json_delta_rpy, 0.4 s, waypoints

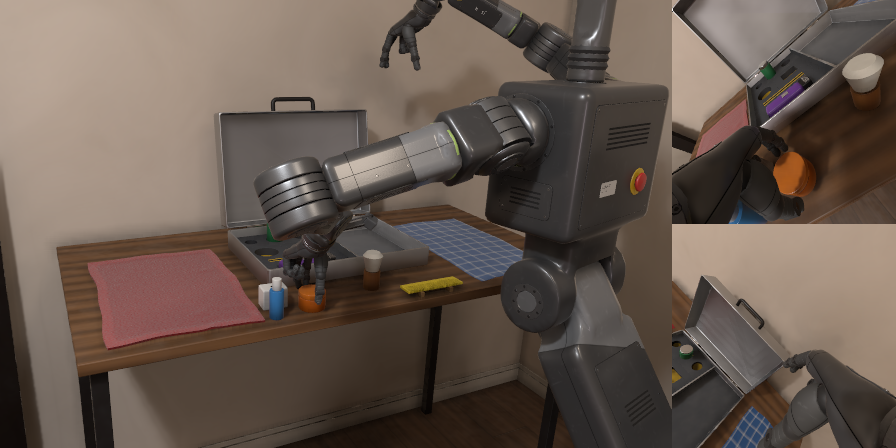R 586 -150 488, 0 0 -100, 100 0 0, 96, tips 15 -12 123, 23 106 124, 6 106 125, -10 40 66, -22 39 60. L 378 283 40, 0 0 -100, -97 22 0, 67, tips 15 -6 124, 24 -88 126, 6 -88 125, -10 -40 66, -21 -40 59. Base. Camera -552 1003 560, 73 -61 -30, -63 -77 4

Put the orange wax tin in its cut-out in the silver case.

{"right": {"position": {"x": -0.3, "y": -0.6, "z": 0.2}, "rotation": {"roll": 0.1, "pitch": -0.1, "yaw": 0.0}, "thumb": {"thumb_x": -0.1, "thumb_y": 0.3, "thumb_z": 0.1}, "index": {"index_x": -0.6, "index_y": 0.1, "index_z": 0.0}, "middle": {"middle_x": -0.7, "middle_y": 0.0, "middle_z": 0.0}, "ring": {"ring_x": 0.0, "ring_y": 0.1, "ring_z": -0.2}, "little": {"little_x": 0.2, "little_y": 0.0, "little_z": -0.1}}, "left": {"position": {"x": -0.1, "y": -0.4, "z": -0.3}, "rotation": {"roll": 0.2, "pitch": 0.3, "yaw": 0.5}, "grip": 0.61, "thumb": {"thumb_x": 0.0, "thumb_y": -5.0, "thumb_z": 0.0}, "index": {"index_x": 0.0, "index_y": 4.0, "index_z": 0.0}, "middle": {"middle_x": 0.0, "middle_y": 5.0, "middle_z": 1.0}, "ring": {"ring_x": -0.1, "ring_y": -0.1, "ring_z": -0.8}, "little": {"little_x": 0.3, "little_y": 0.0, "little_z": 0.0}}, "base": {"forward": 0.7, "left": 0.2, "turn_left": 0.0}}
